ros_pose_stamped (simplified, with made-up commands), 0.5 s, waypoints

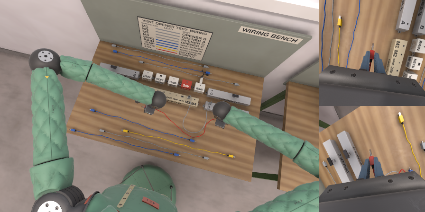R 614 -346 145, 1 -34 -94, -98 19 -8, 13. L 595 107 138, 2 33 -94, 100 -4 1, 13. Base. Camera 304 -46 1265, 27 7 -96, 24 -97 0
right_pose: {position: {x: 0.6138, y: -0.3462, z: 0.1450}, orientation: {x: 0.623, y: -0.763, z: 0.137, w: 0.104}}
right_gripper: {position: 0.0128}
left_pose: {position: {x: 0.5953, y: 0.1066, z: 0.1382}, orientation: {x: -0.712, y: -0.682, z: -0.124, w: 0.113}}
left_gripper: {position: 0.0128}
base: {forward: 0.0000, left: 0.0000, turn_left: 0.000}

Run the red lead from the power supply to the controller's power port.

right_pose: {position: {x: 0.7338, y: -0.1844, z: 0.1867}, orientation: {x: 0.565, y: -0.814, z: -0.053, w: -0.124}}
right_gripper: {position: 0.0000}
left_pose: {position: {x: 0.6868, y: 0.0646, z: 0.1920}, orientation: {x: -0.708, y: -0.695, z: 0.090, w: -0.093}}
left_gripper: {position: 0.0000}
